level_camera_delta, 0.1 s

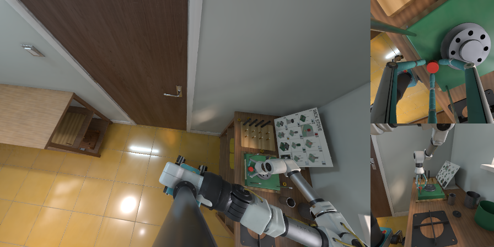R 488 1063 54, 0 100 0, 38 0 -92, 43, tips 0 -28 199, 24 14 199, -24 14 199. Base. Camera 1136, -1 93 37, 100 1 0

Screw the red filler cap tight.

R500500500500423500501t500500500i500499500m500500500 B500500500
